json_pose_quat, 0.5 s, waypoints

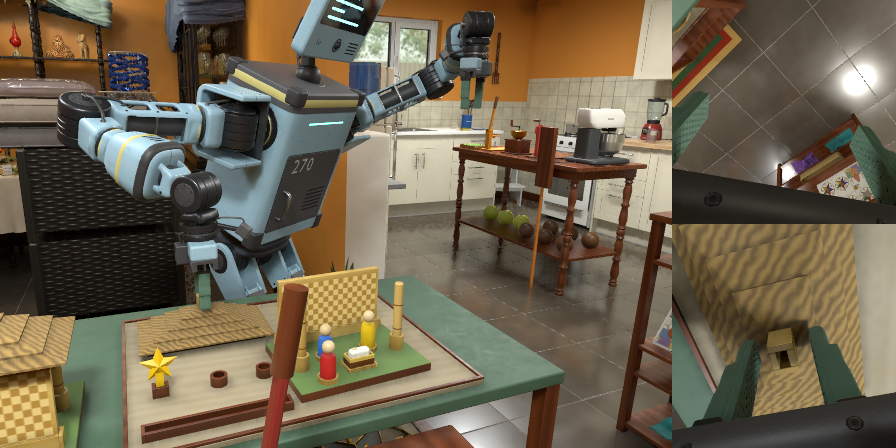R 217 -540 83, 1 0 -100, 81 -59 0, 39. L 468 251 448, 0 0 -100, 0 100 0, 110. Base. Camera 907 -1187 467, -50 83 -25, 85 52 2
{"right": {"position": [0.217, -0.540, 0.083], "rotation": [0.000, 0.891, 0.455, 0.005], "gripper": 0.039}, "left": {"position": [0.468, 0.251, 0.448], "rotation": [0.001, 0.000, 1.000, -0.001], "gripper": 0.110}, "base": [0.000, 0.000, 0.000]}

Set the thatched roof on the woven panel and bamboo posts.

{"right": {"rotation": [0.001, 0.891, 0.454, 0.005], "gripper": 0.000}}
